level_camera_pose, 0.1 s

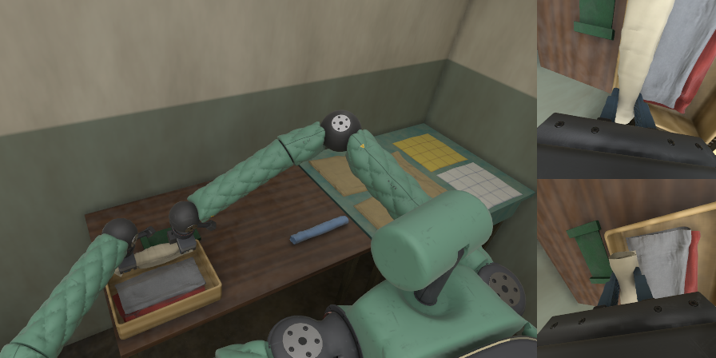R -215 951 834, -17 94 31, 45 35 -82, 25. L -369 949 748, -17 94 29, 45 34 -83, 26. Camera 1073, 5 62 79, 100 -7 0
R446738458483594531545535418025 L408737437483594529545534417026

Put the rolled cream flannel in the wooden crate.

R445741458483593532545536418015 L407740437482593531545536418017
